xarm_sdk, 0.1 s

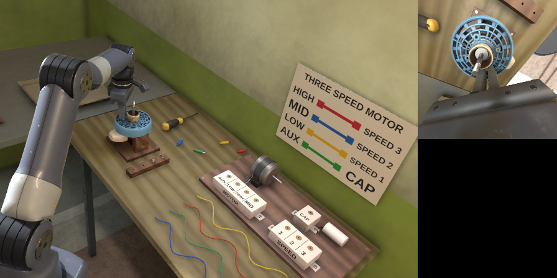R 642 -17 127, 2 -1 -100, -100 -7 -2, 7. Base. Camera -387 -394 869, 80 5 -60, 17 -98 14
arm.set_servo_cartesian([642.3, -16.5, 126.6, -179.1, -0.6, -85.7])
arm.set_gripper_position(58)
base.move(0.0, 0.0, 0.0)

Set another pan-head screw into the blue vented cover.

arm.set_servo_cartesian([643.8, -16.4, 126.2, -179.1, -0.6, -98.7])
arm.set_gripper_position(3)
